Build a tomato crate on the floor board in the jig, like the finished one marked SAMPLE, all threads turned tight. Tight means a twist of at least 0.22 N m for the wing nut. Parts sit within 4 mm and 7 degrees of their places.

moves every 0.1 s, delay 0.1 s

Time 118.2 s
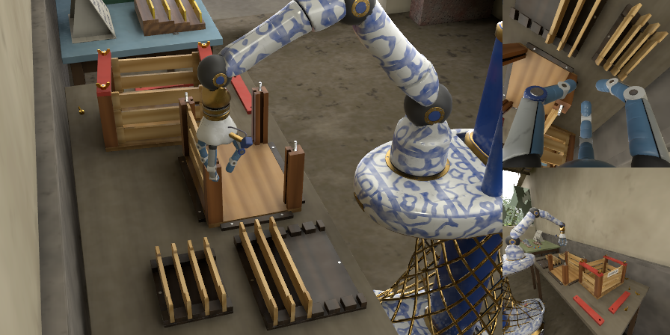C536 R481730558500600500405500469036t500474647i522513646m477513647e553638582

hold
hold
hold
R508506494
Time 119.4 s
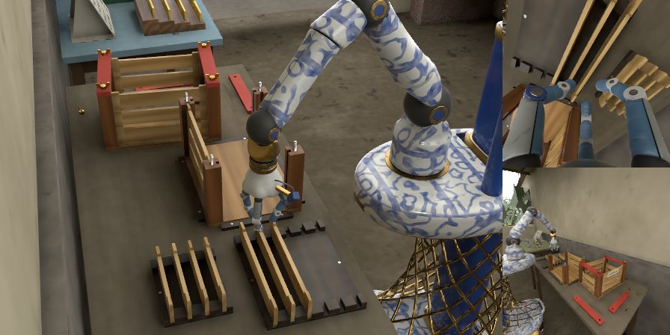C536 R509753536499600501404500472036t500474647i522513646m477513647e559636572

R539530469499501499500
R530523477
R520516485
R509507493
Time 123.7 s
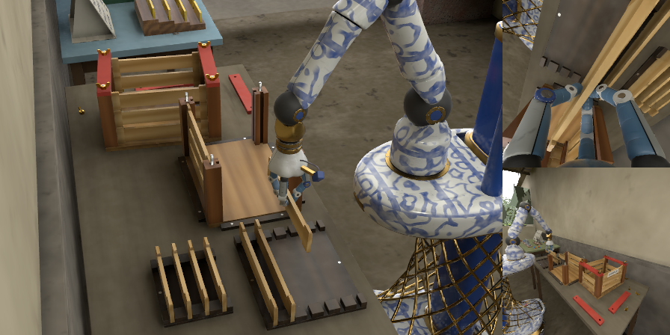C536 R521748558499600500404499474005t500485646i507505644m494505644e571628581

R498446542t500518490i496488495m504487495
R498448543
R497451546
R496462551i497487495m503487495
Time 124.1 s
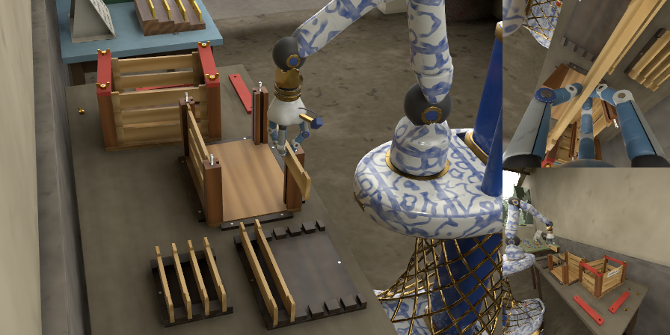C536 R520725576499600499404499474005t500485646i507505644m493505644e588622588

R496476557500499499500
R496495563
R496509566501500499500
R495516566
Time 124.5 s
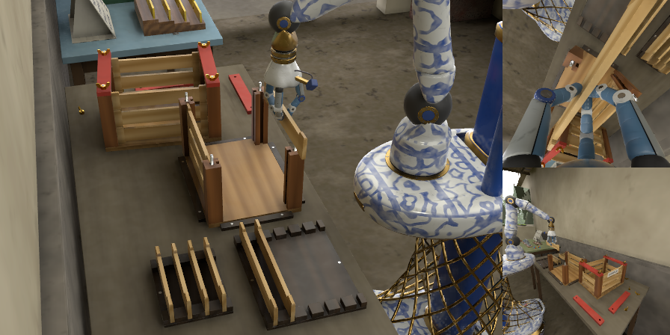C536 R519718601500600499404500473005t500485646i507505644m493505644e593621591

R496518566t500519489i498487495m502487495
R497518564
R497517559
R497513545
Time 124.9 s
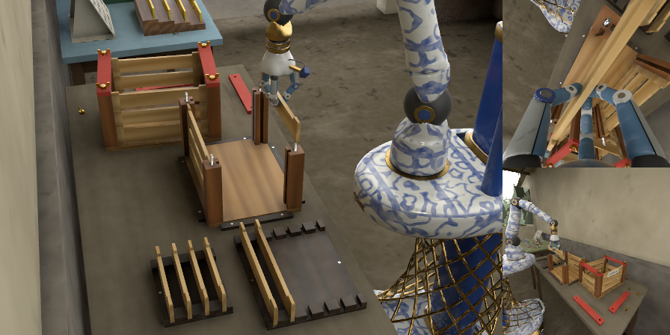C536 R517725628501600499404500473005t500485646i507505644m493505644e583623597

R498509530
R500504515
hold
R500500501
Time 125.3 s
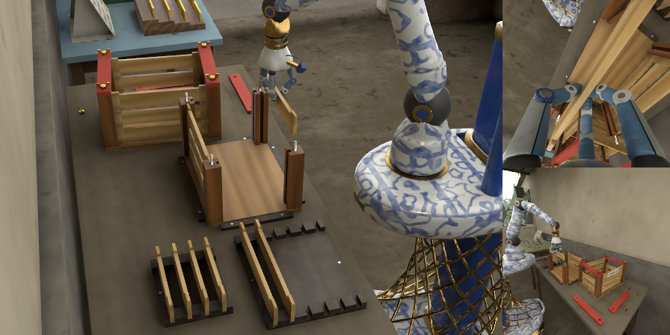C536 R516728638500600499404500473005t500485646i507505644m493505644e577626602

hold
hold
Rt500520488
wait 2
R500504499502500500500
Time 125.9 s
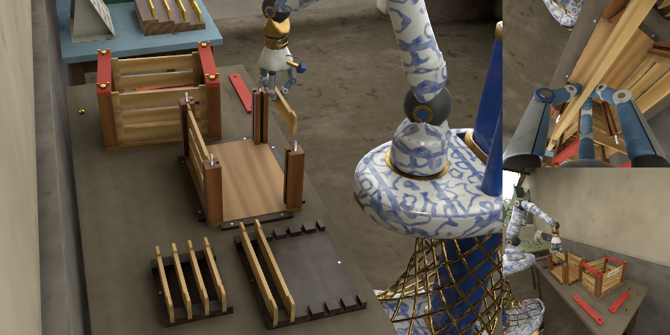C536 R516729639500600500404500473005t500485646i507505644m493505644e577626602

R499509499504501500500
R499511499504501499500
R499510500504501499500
R500509500
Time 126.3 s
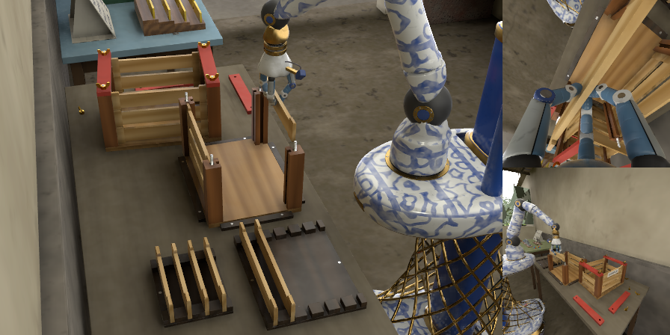C536 R516732638501600505403502474005t500485646i507505644m493505644e576626602

R500507500e498501504
R501506501500499500500e499501505
R501505501
R501504500501499500500
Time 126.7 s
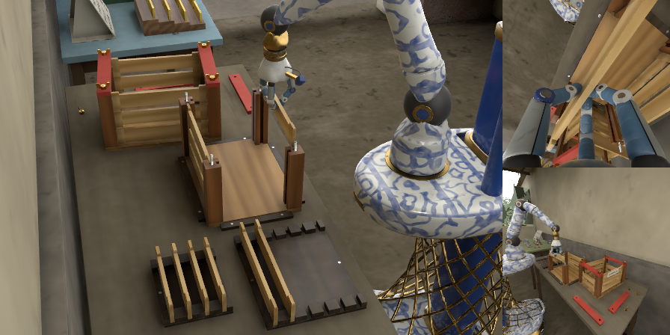C536 R516736639502600506404503474005t500485646i507505644m493505644e575627603

R501504499
R500504498500500500500
R499504497499500500500t500517492i488492491m513492490
R498504497498500500500
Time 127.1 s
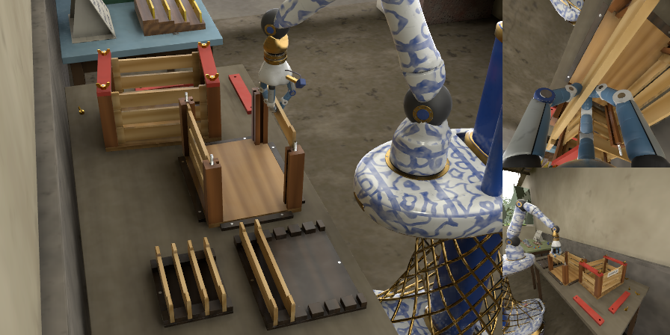C536 R516737638502600507404503473005t500485646i507505644m493505644e574627603

R499504499497500500500
R501503500497501499500
R502503500498501499500m511489491
R502503500498501499500
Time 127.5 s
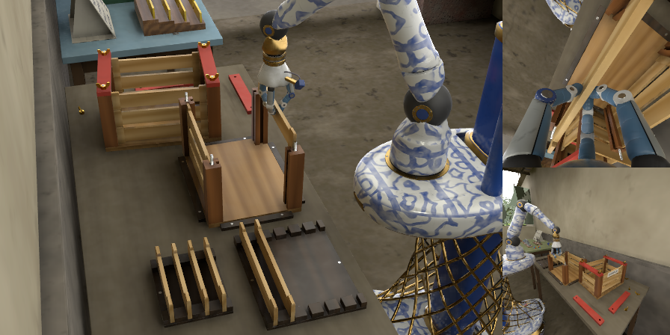C536 R516739638502600503403503474005t500486646i506506643m495506643e573628604

R502504500498501499500
R501504499498500499500m511490491
R499504499498499500500
hold
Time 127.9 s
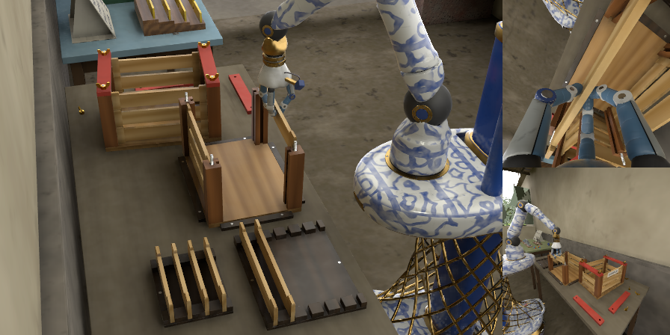C536 R517740638503600500403503474005t500486646i506506643m495506643e572629606

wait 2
R500500498
R500498498
R500496499
R500500499
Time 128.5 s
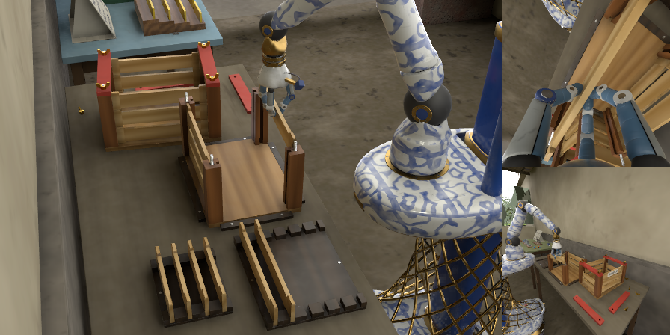C536 R516740638503600500404503474005t500486646i506506643m495506643e571629606

hold
hold
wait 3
R500499498
R500497498
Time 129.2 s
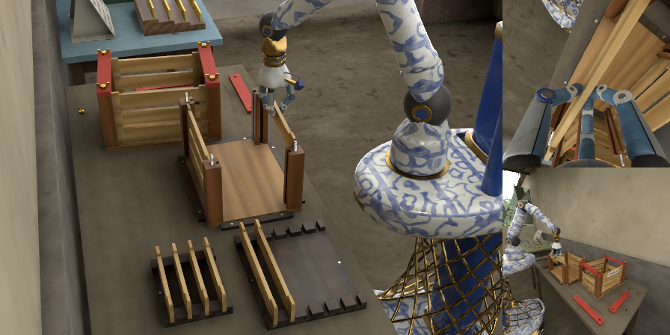C536 R516741638503600500404503474005t500486646i506506643m495506643e571629606

R500495499
R500494499
R500494499
R500494499
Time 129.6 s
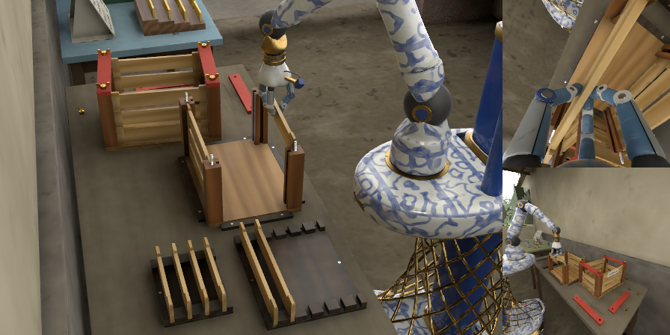C536 R516739638503600500404503474005t500486646i506506643m495506643e572629606

R500494500
hold
hold
hold
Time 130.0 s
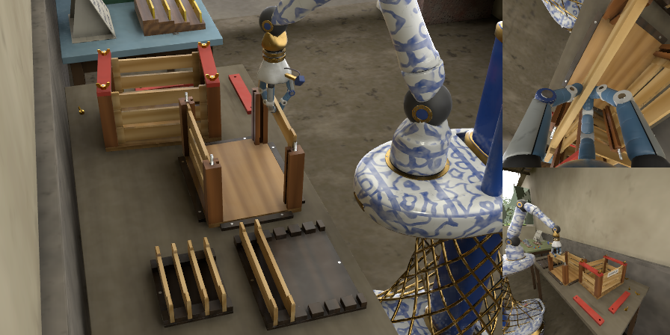C536 R516737637503600500404503474005t500486646i506506643m495506643e573628605

hold
R500494500
R500488500499500499500
R501485500497500498500
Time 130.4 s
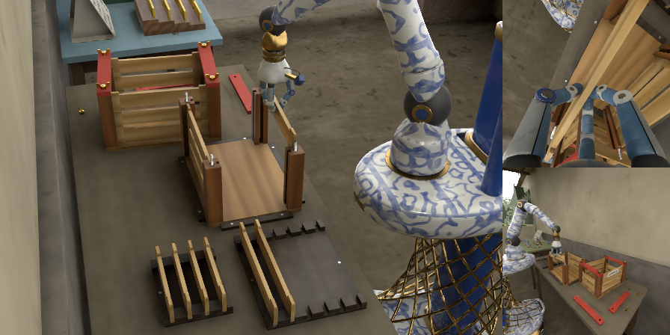C536 R516736637503600499404503474005t500486646i506506643m495506643e573628605

R500485501495501497500
R500487502493501496500
R500489502493501496500
R500494501
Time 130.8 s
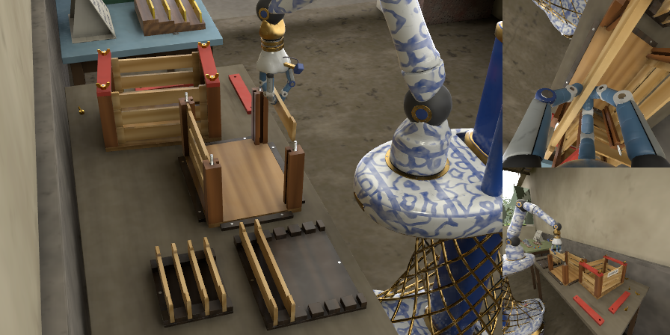C536 R517730638507599493403505474005t500486646i506506643m495506643e573628606

hold
R500499500
hold
hold
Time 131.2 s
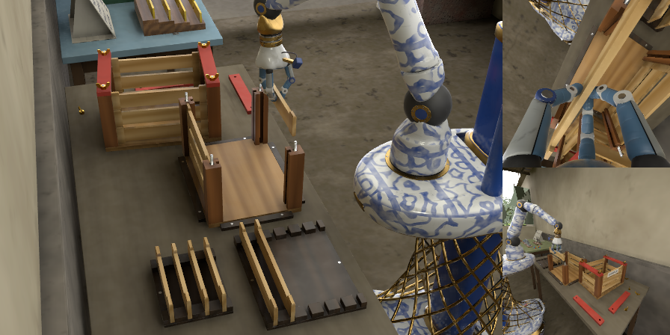C536 R517729638509599489403506475005t500486646i506506643m495506643e573629607

hold
R500504500502500500500
R500508501504499501500
R500510501505499501500
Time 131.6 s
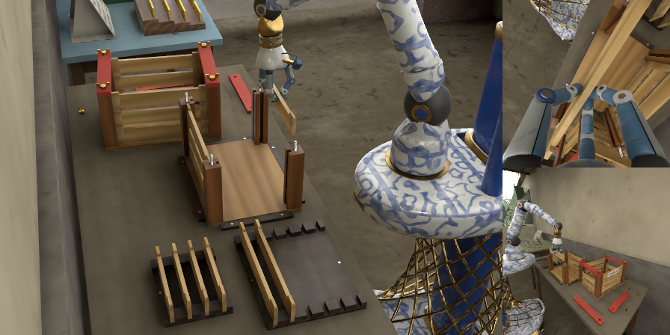C536 R517730638509599491403506475005t500486646i506506643m495506643e572629607

R501510501505500501500
R500509501
R500508500
R501507500
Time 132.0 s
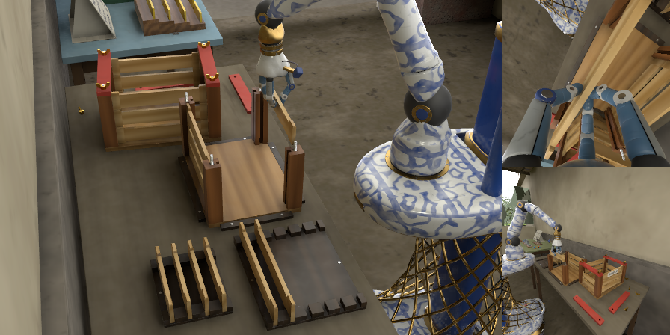C536 R517734639508600496403507475005t500486646i506506643m495506643e572629606

R501505500501499500500
R501504501
R501504500
R500504497
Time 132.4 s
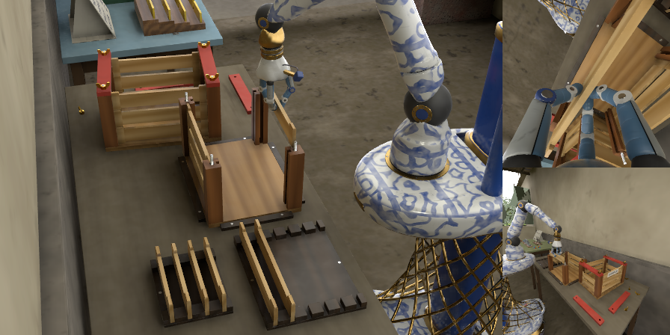C536 R517736639508600497404507474005t500486646i506506643m495506643e571629606

R499504496499500500500
R499504497498500500500
R500504498497500500500
R501503498497500499500
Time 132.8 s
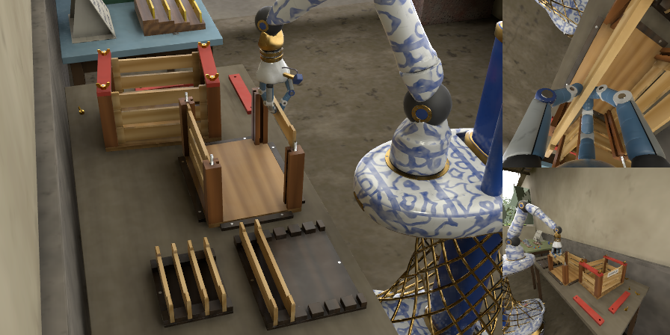C536 R517738638508600495404506474005t500486646i506506643m494506643e570630607

R502503498497501499500
R503504498
R503504498498501499500
R502504497497500499500
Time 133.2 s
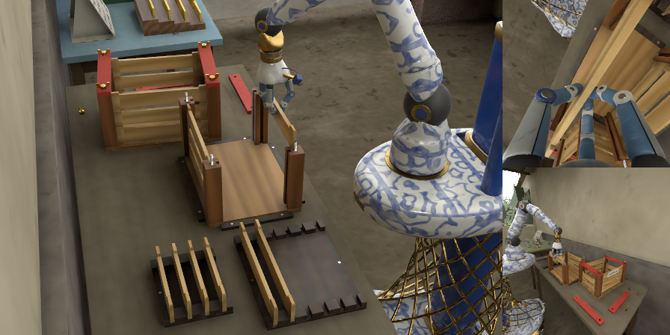C536 R517740638508599492404506474005t500486646i505506643m494506643e569630608

R500504497
hold
hold
hold
R500500498500500500500
